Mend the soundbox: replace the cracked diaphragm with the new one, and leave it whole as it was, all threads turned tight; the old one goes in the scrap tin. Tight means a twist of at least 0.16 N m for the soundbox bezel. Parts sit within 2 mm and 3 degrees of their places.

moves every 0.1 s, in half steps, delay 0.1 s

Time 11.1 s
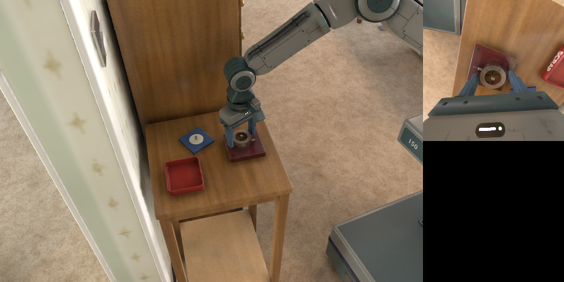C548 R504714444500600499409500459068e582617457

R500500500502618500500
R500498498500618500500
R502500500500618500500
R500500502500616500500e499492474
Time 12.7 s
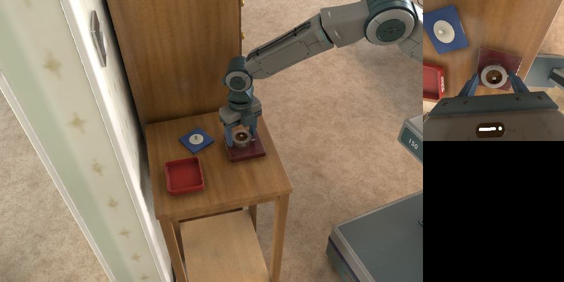C548 R504714444500600500595500531068e580614430

R500500500500618500500
R500500500500618500500
R500500500500616500500
R500500500500616500500
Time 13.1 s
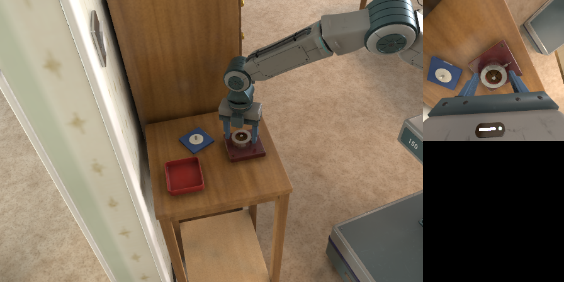C548 R504714444500600499588500452068e579615423

R500500500500616500500e497510472
R500500500502618500500
R500498502502614500500
R500500500500594500500
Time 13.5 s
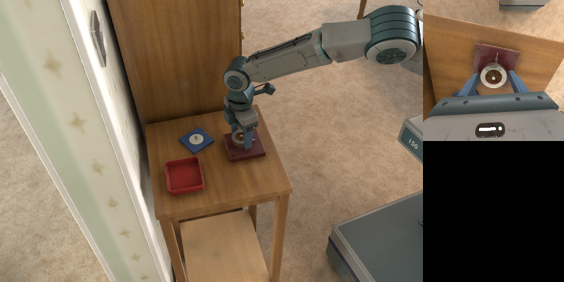C548 R504714444500600500526500403068e579618417

R500500500500570500500
R500500502500540500500
hold
hold
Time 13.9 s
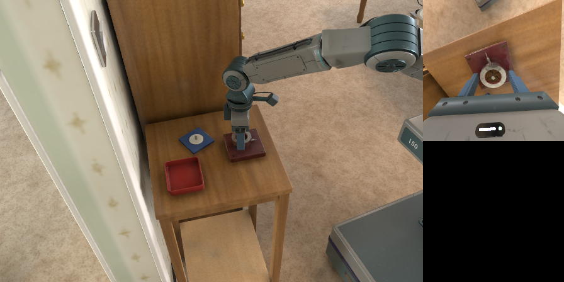C548 R504714444500600500493500400068e578619415

hold
R500500500500476500478
R500500500500450500500
R500500500500420500500
